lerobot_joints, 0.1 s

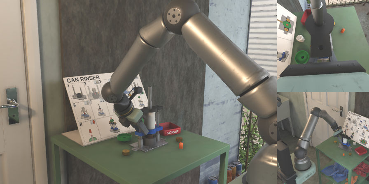R joints -14 41 -3 98 -44 59 -49, 570 -34 74, 0 -64 -77, -100 0 0, 32. Torso joints 533. Camera -201 701 450, 72 -67 -20, -68 -73 1
{"j1.pos": -13.7, "j2.pos": 41.2, "j3.pos": -2.9, "j4.pos": 98.2, "j5.pos": -44.4, "j6.pos": 58.9, "j7.pos": -48.7, "grip.pos": 29, "t1.pos": 533.3}

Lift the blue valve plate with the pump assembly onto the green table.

{"j1.pos": -13.5, "j2.pos": 37.7, "j3.pos": -2.5, "j4.pos": 97.7, "j5.pos": -43.5, "j6.pos": 62.2, "j7.pos": -51.5, "grip.pos": 20, "t1.pos": 533.4}
